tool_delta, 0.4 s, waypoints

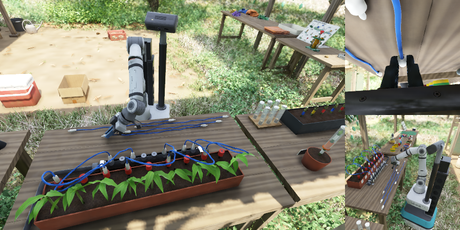R -295 691 644, -68 71 -17, 23 -2 -97, 12. Base. Camera 726, 4 64 77, 100 -6 0

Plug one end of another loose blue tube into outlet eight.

R486513475500514521488 B500500500
